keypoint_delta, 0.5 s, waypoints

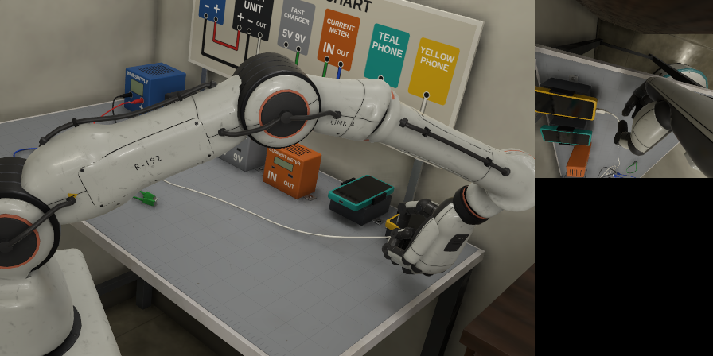R 325 583 1037, -48 32 82, 1 93 -36, 2, tips 25 50 155, 26 84 157, 9 62 105, -14 57 94, -31 55 85. Base. Camera 674, 6 44 90, 99 -14 0

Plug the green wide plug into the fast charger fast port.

R491494501502503500502511495t500499500i500500500m500500500r500500500l500500500 B500500500
